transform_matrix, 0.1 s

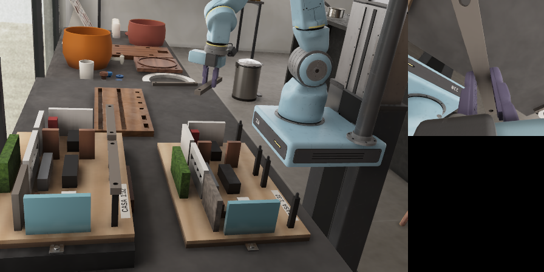R 382 28 149, 1 -1 -100, 83 -56 1, 18. Base. Camera 719 1223 508, -24 -89 -40, -97 22 11
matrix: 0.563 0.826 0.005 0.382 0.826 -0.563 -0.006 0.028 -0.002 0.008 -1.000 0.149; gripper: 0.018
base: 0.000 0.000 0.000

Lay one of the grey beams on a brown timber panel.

matrix: 0.458 0.889 0.006 0.371 0.889 -0.458 -0.006 0.081 -0.002 0.008 -1.000 0.148; gripper: 0.012
